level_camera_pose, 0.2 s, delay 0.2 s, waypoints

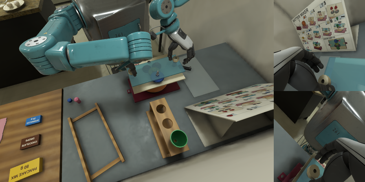R -63 430 362, 0 100 0, -36 0 93, 49, tips 9 14 124, 24 77 125, 6 77 125. L 156 430 407, 0 100 -1, -92 0 40, 48, tips 21 -14 125, 24 -77 125, 7 -77 125. Base. Camera 603, -7 87 49, 100 8 0
R484607340500600500464500593049t500500500i500500500m500500500 L539607352500600499408500540048t500500500i500500500m500500500 B500500500

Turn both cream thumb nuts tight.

R485607338500600500464500593048t505501500 L537607353500600500408500540050t493501500i500499500m499499500 B499500500
